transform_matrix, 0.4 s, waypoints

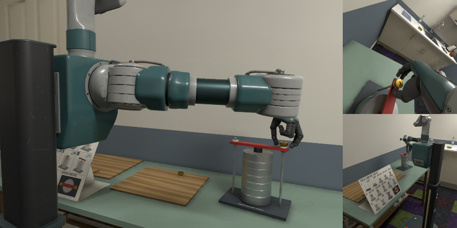R 527 -455 245, 1 2 -100, -6 -100 -2, 35, tips 15 22 124, 24 71 126, 6 72 125, -10 40 66, -21 39 59. Base. Camera -368 -553 416, 84 53 -10, 53 -85 2
matrix: 0.998 -0.063 0.006 0.527 -0.063 -0.998 0.018 -0.455 0.005 -0.018 -1.000 0.245; gripper: 0.035; thumb: 0.015 0.022 0.124; index: 0.024 0.071 0.126; middle: 0.006 0.072 0.125; ring: -0.010 0.040 0.066; little: -0.021 0.039 0.059
base: 0.000 0.000 0.000

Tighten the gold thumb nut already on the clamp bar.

matrix: 0.969 0.248 0.008 0.527 0.248 -0.969 0.012 -0.454 0.011 -0.009 -1.000 0.246; gripper: 0.034; middle: 0.006 0.071 0.125; ring: -0.010 0.040 0.065
